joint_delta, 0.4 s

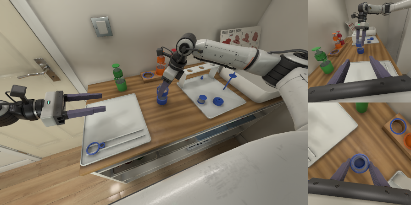R joints 84 52 -81 99 -94 78 6, 529 -222 954, 21 19 -96, 65 -76 -1, 65. L joints 56 58 -64 99 -43 47 -72, 491 86 1016, 14 -94 -32, -99 -15 0, 72. Torso joints 373. Base. Head -20 49. Camera 143 -27 1340, 62 -23 -75, -34 -94 0

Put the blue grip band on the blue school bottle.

R463500486499470461499495 B500500500
